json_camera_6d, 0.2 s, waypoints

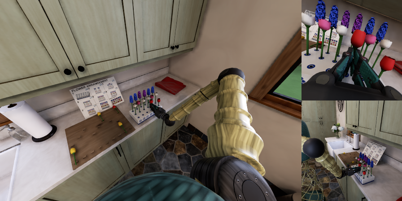R 9 52 954, -64 -50 59, 77 -41 49, 5. Base. Camera 769, 0 -77 -64
{"arm": {"position": [0.009, 0.052, 0.954], "rotation": [0.004, -0.767, -0.641, 0.770, -0.407, 0.492], "gripper": 0.005}, "base": [0.000, 0.000, 0.000]}

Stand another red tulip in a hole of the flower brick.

{"arm": {"position": [0.008, 0.067, 0.966], "rotation": [-0.001, -0.775, -0.632, 0.770, -0.404, 0.495], "gripper": 0.000}, "base": [0.000, 0.000, 0.000]}
